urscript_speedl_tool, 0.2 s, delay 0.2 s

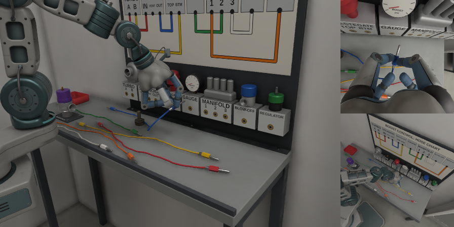R -8 304 854, 44 88 16, 13 12 -98, 25, tips 0 -23 161, 9 0 155, 0 20 124, -21 0 124. Base. Camera 431, -2 36 93, 100 5 0

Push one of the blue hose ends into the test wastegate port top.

speedl(in_tool([-0.075, -0.125, -0.002, 0.16, -0.11, -0.72]), a=5)
rq_move(240)
set_thumb([0.000, 0.000, 0.000])
set_index([0.000, 0.000, 0.000])
set_middle([0.000, 0.000, 0.000])
set_ring([0.000, 0.000, 0.000])
set_base([0.000, 0.000, 0.00])
